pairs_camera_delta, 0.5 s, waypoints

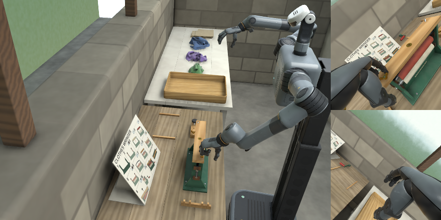R 418 -458 2091, -30 81 51, -95 -26 -15, 74, tips 17 1 124, 28 92 125, 6 92 125, -17 91 121. L 212 226 1492, -3 84 55, 90 26 -35, 38, tips 17 -11 124, 27 -86 125, 6 -44 75, -13 -40 66. Base. Camera 1225, 2 -85 -53

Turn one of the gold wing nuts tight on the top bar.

R: position x=+0 y=+0 z=+0 rotation rx=-0.1 ry=+0.0 rz=+0.1 grip=-1 thumb thumb_x=+0 thumb_y=+0 thumb_z=+0 index index_x=+0 index_y=+0 index_z=+0 middle middle_x=+0 middle_y=+1 middle_z=+0 ring ring_x=+0 ring_y=+0 ring_z=+0 | L: position x=+8 y=+15 z=-21 rotation rx=+0.0 ry=+0.3 rz=+0.0 grip=-3 thumb thumb_x=-1 thumb_y=+0 thumb_z=+0 index index_x=-1 index_y=+7 index_z=-1 middle middle_x=+0 middle_y=+0 middle_z=+0 ring ring_x=+0 ring_y=+0 ring_z=+0 | base forward=+0 left=+0 turn_left=-0.1
